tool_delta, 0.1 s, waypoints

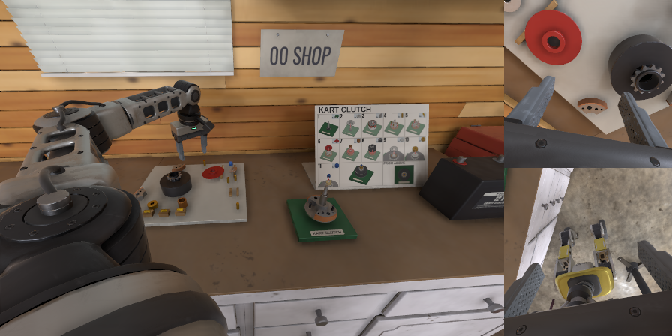R 285 11 15, 0 100 0, 64 0 -77, 110. L -209 323 597, -10 99 9, -74 -2 -67, 75. Base. Head 50 33. Camera 444, 0 54 84, 100 0 0

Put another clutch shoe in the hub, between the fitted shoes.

R500500500 L433522527500499495500 B500500500 E498499
